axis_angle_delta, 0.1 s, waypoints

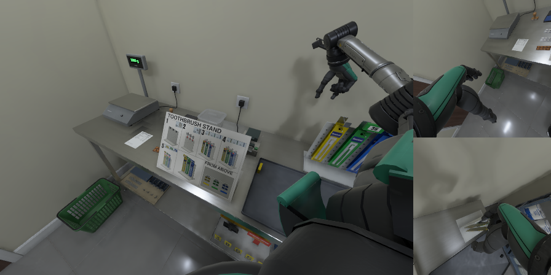R 300 -774 366, 3 11 -99, -43 -90 -11, 39, tips 15 9 124, 15 84 125, 6 44 75, -10 40 66, -21 39 60. L 459 292 485, 0 0 -100, -100 0 0, 96, tips 15 12 123, 21 -106 124, 4 -106 125, -13 -107 122, -28 -104 102. Base. Head -31 39. Camera 75 -45 603, 66 -41 -63, -52 -85 0

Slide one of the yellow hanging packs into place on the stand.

right position: -6.7 -4.0 -1.7; rotation: -0.08 0.03 -1.00 24.5; gripper: 4.0; thumb: 0.0 0.0 0.0; index: 0.0 0.0 0.0; middle: 0.0 0.0 0.0; ring: 0.0 0.0 0.0; little: 0.0 0.0 0.0
left position: 0.0 -0.1 0.0; rotation: -0.98 0.15 -0.10 0.3
base: 0.0 0.0 0.0
head: 0.5 -0.3
